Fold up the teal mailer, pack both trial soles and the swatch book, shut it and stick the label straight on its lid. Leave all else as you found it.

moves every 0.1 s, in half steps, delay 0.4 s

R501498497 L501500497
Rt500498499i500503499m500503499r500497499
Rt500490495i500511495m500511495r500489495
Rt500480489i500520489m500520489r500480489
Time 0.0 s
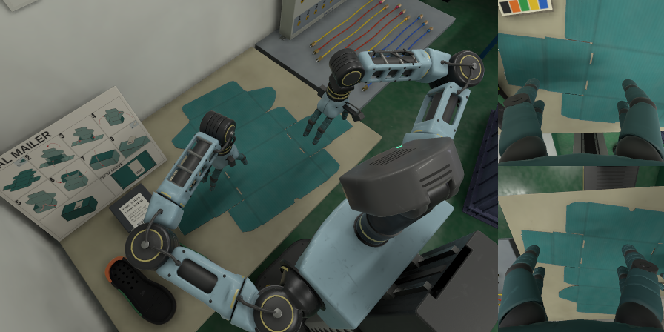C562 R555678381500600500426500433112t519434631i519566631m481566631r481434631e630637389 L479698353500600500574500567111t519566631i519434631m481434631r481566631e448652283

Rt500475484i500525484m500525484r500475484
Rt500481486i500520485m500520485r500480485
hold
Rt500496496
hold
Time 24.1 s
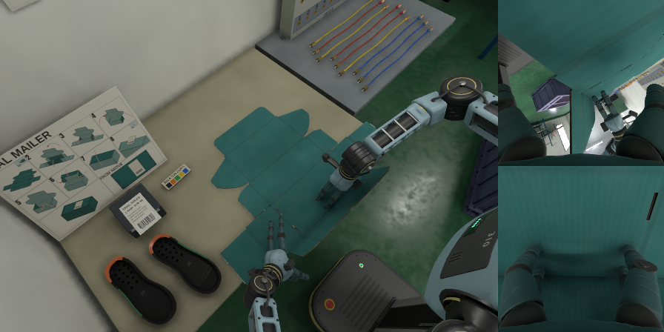C562 R570725349495600506572500570112t519434631i519566631m481566631r481434631e637649381 L528723300544564563460451578111t519591616i519405613m481406613r481594613e518642206

R505512497525500524500r500501501
R503510498519500519500i500500501
R503508501513500513500t499500500
Ri500499501
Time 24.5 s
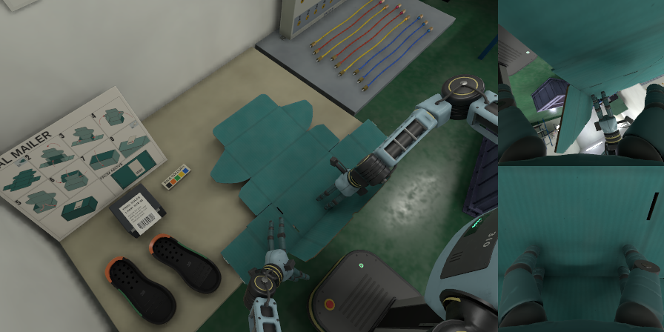C562 R570725348480596521572500570112t519434631i519566630m481566631r481434631e639650382 L528723300544564563460451578111t519591616i519405613m481406613r481594613e518642206

R501508502
Rm500499500
Rr500501500
hold
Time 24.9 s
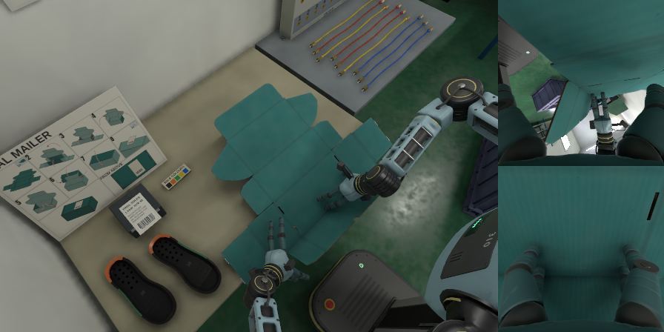C562 R570726348471591529572500570112t518434631i519567631m481566631r481434631e639651381 L528723300544564563460451578111t519591616i519405613m481406613r481594613e518642206

L502498506
L508498531498504501500
L510494560498506501500
Rt500500501i500498501 L498476568
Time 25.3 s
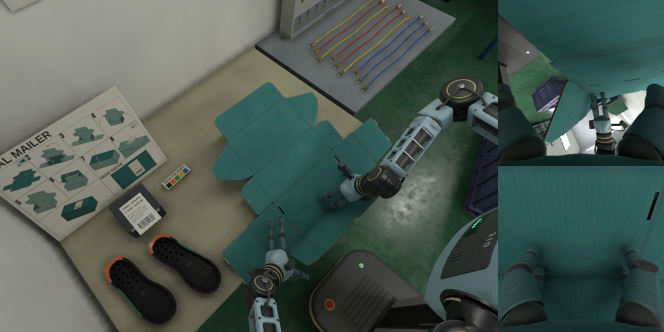C562 R570726348471591530572500570112t518434631i519567631m481566631r481434631e639651381 L528723300544564563460451578111t519591616i519405613m481406613r481594613e518642206

Rm500498501 L481456560
L468442551498498501500
L468440554498494497500
Rt500500499 L469446563495486492500
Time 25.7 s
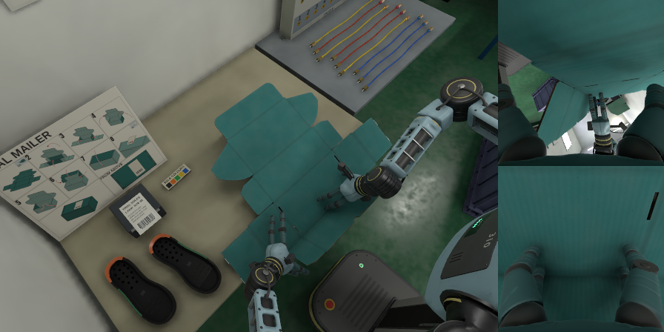C562 R570726348471591530572500570112t518434631i519567631m481567631r481434631e639651381 L529723305546564562462452579111t519591616i519405613m481406613r481594613e516642209

L475454568494480487500
L490464573491474482500
Rm500497502 L510476572492470479500
Rt500499500 L536492560492470479500
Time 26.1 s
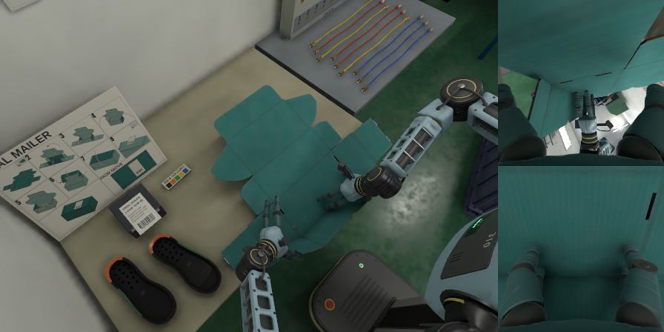C562 R570725348471591529572500570112t518434632i519566631m481567631r481434631e639651381 L524714314546564561461453579111t519591616i519405613m481405612r481594613e514641215

L560508545493476481500m500501501e493496538
L570522529494484487500
L571530519
Ri500498500 L559532510m500502502
